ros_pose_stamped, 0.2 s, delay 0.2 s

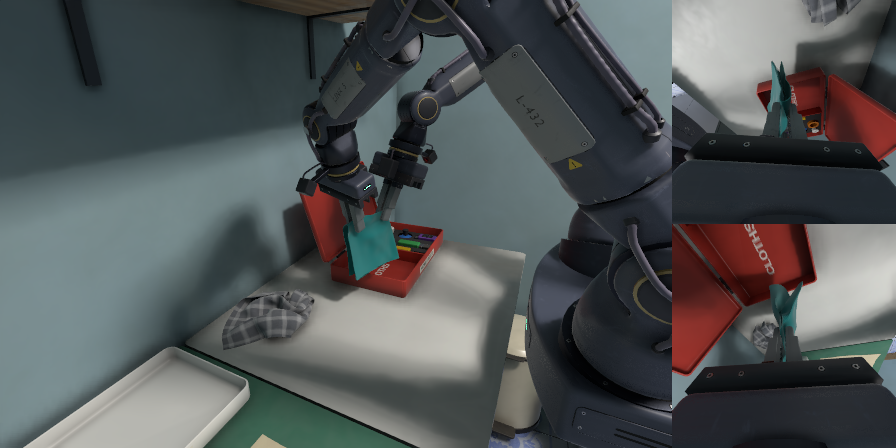R 473 -54 187, 22 29 -93, -94 32 -12, 5. L 499 22 189, -1 -35 -94, 94 -32 11, 11. Base. Camera 190 630 451, 47 -81 -36, -87 -49 -4
right_pose: {position: {x: 0.4725, y: -0.0537, z: 0.1873}, orientation: {x: -0.579, y: 0.794, z: 0.056, w: 0.177}}
right_gripper: {position: 0.0045}
left_pose: {position: {x: 0.4991, y: 0.0221, z: 0.1887}, orientation: {x: 0.806, y: 0.564, z: -0.107, w: 0.145}}
left_gripper: {position: 0.0105}
base: {forward: 0.0000, left: 0.0000, turn_left: 0.000}

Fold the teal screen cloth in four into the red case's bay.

right_pose: {position: {x: 0.5551, y: -0.1201, z: 0.1778}, orientation: {x: -0.659, y: 0.720, z: 0.022, w: 0.216}}
right_gripper: {position: 0.0041}
left_pose: {position: {x: 0.5665, y: -0.0402, z: 0.1800}, orientation: {x: 0.749, y: 0.628, z: -0.044, w: 0.206}}
left_gripper: {position: 0.0087}
base: {forward: 0.0000, left: -0.0001, turn_left: -0.001}
